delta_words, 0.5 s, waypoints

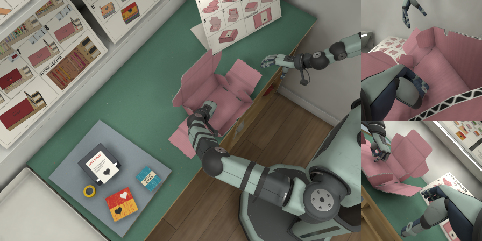R 338 1206 748, -32 94 6, -84 -32 44, 81, tips 13 -10 103, 18 88 105, 3 89 105, -10 88 102. L 80 1306 602, 9 98 18, -46 20 -86, 0, tips 18 -37 68, 15 -36 103, 5 -36 62, -8 -34 55. Base. Camera 2119, -4 92 40, 100 4 0

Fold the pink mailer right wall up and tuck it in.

R left 22 down 45 near 23 tipnear 3 cw 7 tipleft 4 close 8t500506501i500495501m500493500r500495500 L left 2 down 13 near 5 tipnear 1t500500500i500503499m500500500r500500500 B500500500
